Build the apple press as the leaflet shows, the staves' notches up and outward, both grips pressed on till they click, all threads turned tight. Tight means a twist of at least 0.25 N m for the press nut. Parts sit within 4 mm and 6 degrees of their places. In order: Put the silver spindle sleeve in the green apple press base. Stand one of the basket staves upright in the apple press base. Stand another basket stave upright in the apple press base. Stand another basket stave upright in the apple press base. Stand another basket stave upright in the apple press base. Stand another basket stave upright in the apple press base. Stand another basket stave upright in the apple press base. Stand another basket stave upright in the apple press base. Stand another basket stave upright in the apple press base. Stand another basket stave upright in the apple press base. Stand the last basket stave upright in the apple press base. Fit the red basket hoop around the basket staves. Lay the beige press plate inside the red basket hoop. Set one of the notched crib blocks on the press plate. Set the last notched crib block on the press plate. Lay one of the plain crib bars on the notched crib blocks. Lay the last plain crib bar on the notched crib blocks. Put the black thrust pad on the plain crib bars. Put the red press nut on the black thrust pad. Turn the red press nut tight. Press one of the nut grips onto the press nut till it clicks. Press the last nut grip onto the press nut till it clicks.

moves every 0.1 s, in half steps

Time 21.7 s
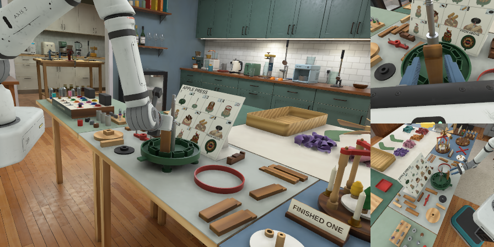C516 R489565464519534592598500479043e445458413

R463484470487494517500
R442490494473488531500
R431498519458488542500
R431504531446492544500
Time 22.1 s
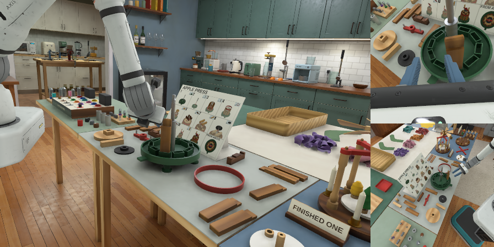C516 R478564463505553585597516484043e436448415

R440508539442500540500
R452512548441510534500
R467518561447520528500
R477522577455524522500
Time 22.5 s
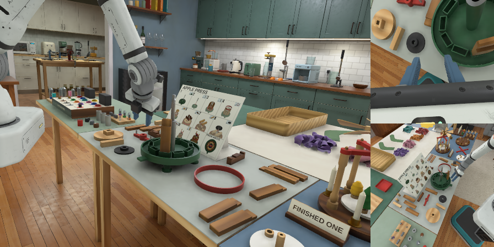C516 R467567476491584553588532464043e424439430

R482530589465524519500
R484536599471524519500
R486540601475522517500
R492542600477520515500
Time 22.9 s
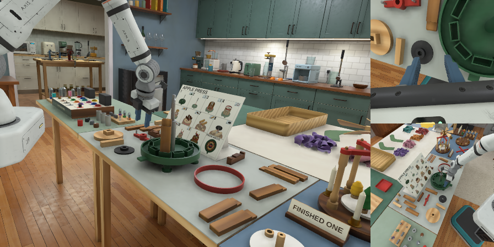C516 R464575497487593535576532444043e423443447

R502544600474516511500
R516544597472514505500
R530544591470512497500
R543542580470512489500
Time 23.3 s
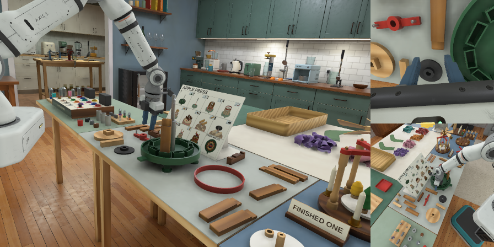C516 R468584517488598516570520431043e426456466

R551542566473512483500
R548542552477510483500
R537540534483508485500
R523536519492504490500
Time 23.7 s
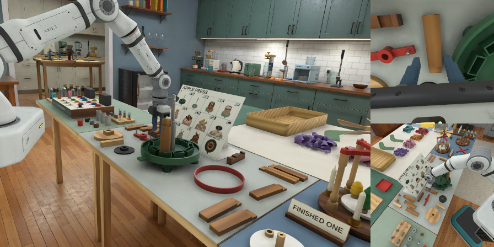C516 R477593527499600501566501425043e428470478

R510524506498502494500
R504510500
hold
hold
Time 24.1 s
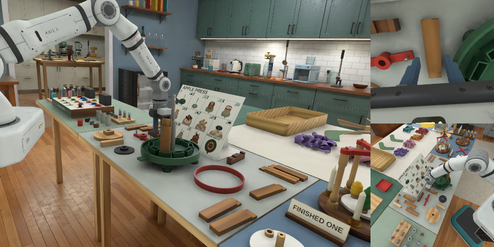C516 R478596528501600501566500425043e429473480

R500516500
R500534498
R500548498
R502550500
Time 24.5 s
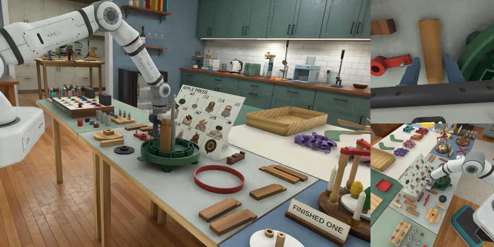C516 R478603528501600501566500425043e430477481

R500544500
R500536498500500502482
R500520500
hold
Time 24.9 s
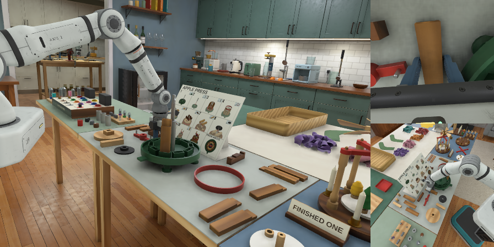C516 R478610528500600501566500425037e432483483

hold
hold
hold
R500496500
R500480500
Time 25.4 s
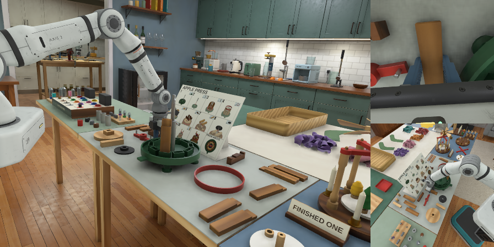C516 R478609528500600501566500425035e432483483

R498462500500498498500
R488444502492490496500
R476434505482478493500
R466430501465462485500
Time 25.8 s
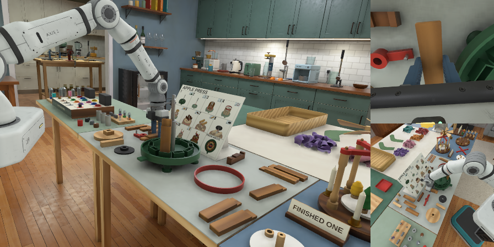C516 R475597528505600492574491433035e428475483

R462432492453448476500
R471438481447442470500
R485444471443440466500
R498450460443440466500
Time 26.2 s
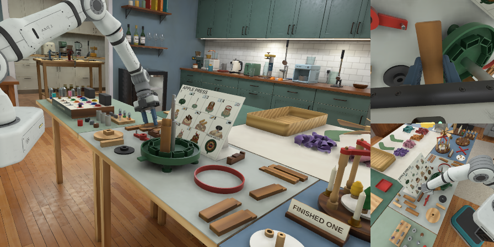C516 R470584524536586463587455480035e414469489

R508454456443440466500
R514458449441440470500
R518464447439440473500
R518468447439440475500
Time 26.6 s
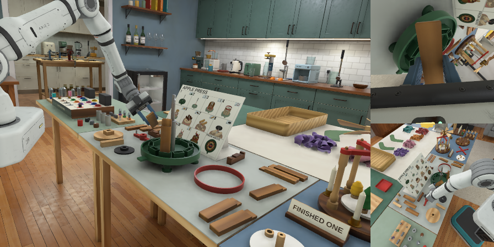C516 R473576513571556456571442540035e406466492

R518470447439440477500
R516474447437440479500
R514478445435440479500
R514482443437442479500
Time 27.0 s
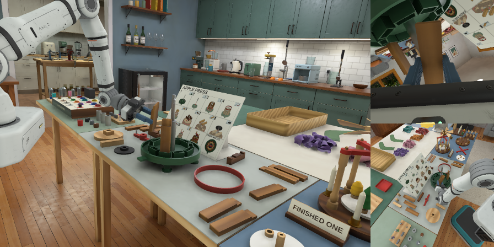C516 R476570501593525474534464587035e407467492

R512484443441446476500
R506488446451450474500
R498492452461456476500
R494504462473468483500
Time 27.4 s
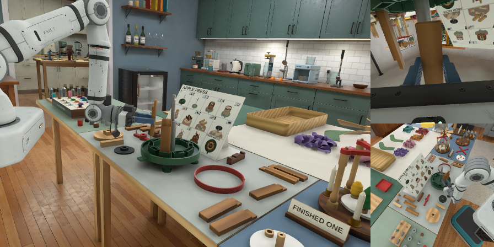C516 R477568490600504503497494600035e417472489

R493516474486480489500
R495526486494490492500
R500530496
R500520500
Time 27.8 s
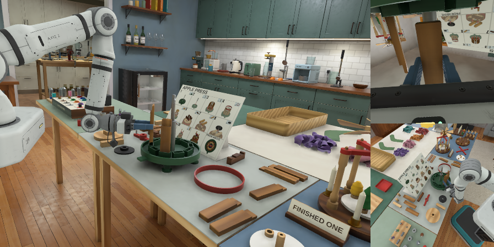C516 R476574488600499510490499600035e424481489

R500506500
hold
hold
hold
R498500502498500500500
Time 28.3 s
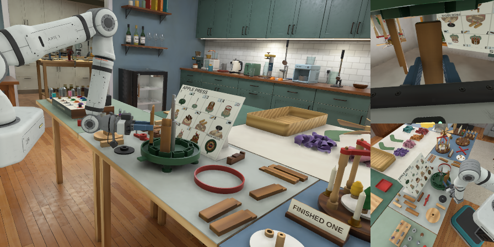C516 R476574487600500509491499600035e424482490

R498502502
R498506502
R500510500
R500510500
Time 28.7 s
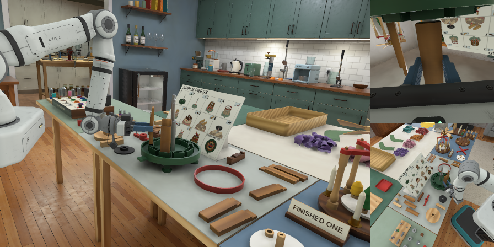C516 R476576488600500509491500600035e424483490

R500510500
R500510500
R500510500
R500510500
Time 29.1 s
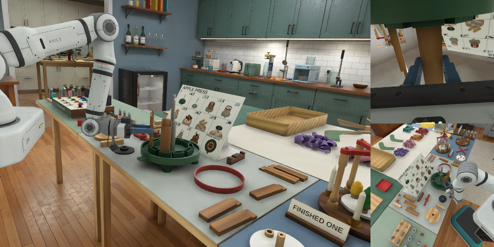C516 R476578488600500509491500600035e425485491

R500510500
R500510500
R500510500
R500510500
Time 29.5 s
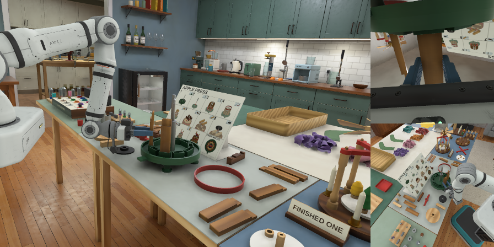C516 R476580488600500509491500600035e425488492

R498510500
R500510500
R500510500
hold
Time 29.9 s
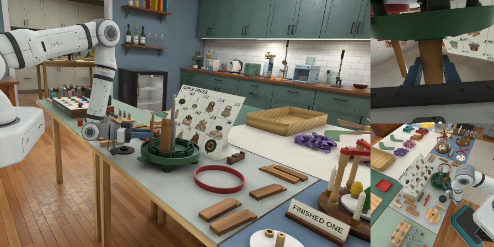C516 R476582488600499509491499600035e426490492

hold
hold
R500502500500500502510
R500502500500500502508
hold
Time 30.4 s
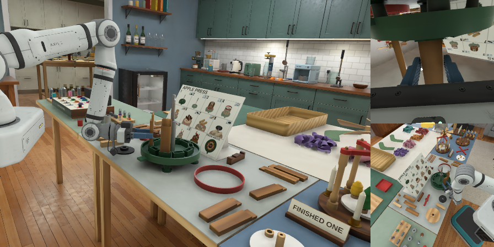C516 R476583488600500509491499600045e426490492

hold
R488498499
R470498495
R454498492502502500500
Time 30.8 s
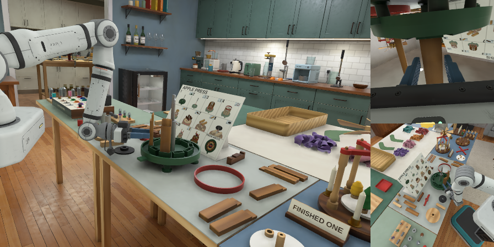C516 R472583487600500509491499600043e424490494

R445496484504506500500
R458488464514516501509
R483480439530532503500
R508474416544546502500
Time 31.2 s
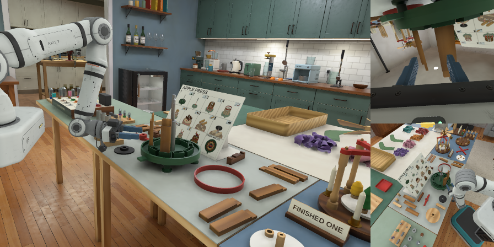C516 R465580478600502493507483598052e417489498

R522474401554556502500
R530478397560562497500
R530482397564566493500
R526488401566566489500
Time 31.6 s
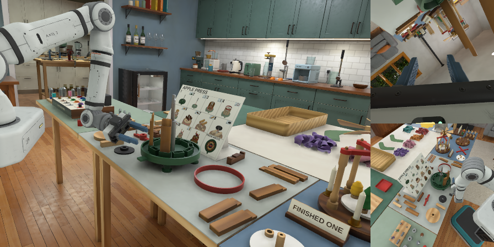C516 R471575456588512453545444569052e422477489

R522492407565566485500
R520496413563566479500
R519500421561568475500
R521502427561568471500
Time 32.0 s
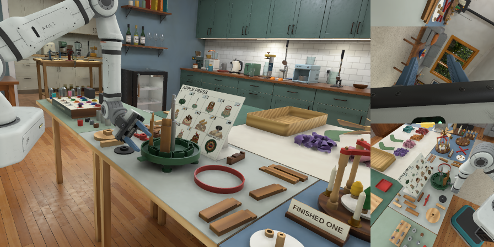C516 R476575438560529426553416510052e429467474

R525504433559568468500
R529504439555570464500
R534506445550570462500
R538508448546570458500
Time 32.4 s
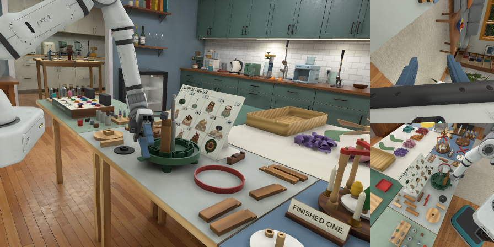C516 R482576425530549418518413454052e435460459

R542508450542572456500
R548508452540572456500
R552510456536572456500
R554512460532574455500
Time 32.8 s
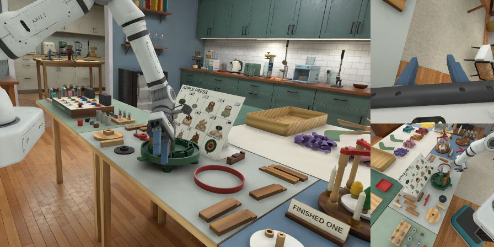C516 R493578415505567426460433437052e441460444

R559514464530576455500
R561516465528576455500
R561518469526578457500
R563520477526580459500
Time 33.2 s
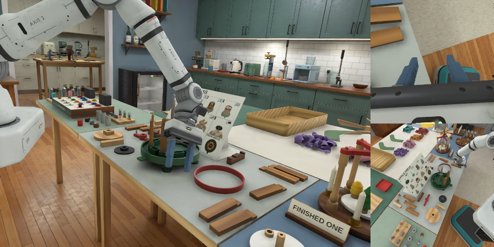C516 R506582408491582443413466465052e448465432

R565522483524580459500
R566524487524582461500
R568524491524582463500
R570526493525582467500
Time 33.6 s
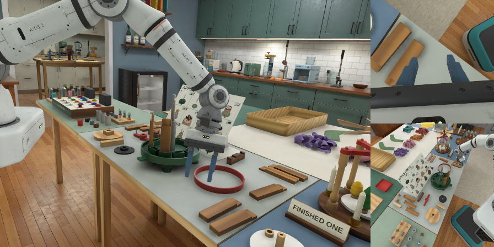C516 R521587405487593466402494521052e454473423

R570526497525582471500
R566526499523574475500
R558524502521562479500
R542524502517548485500
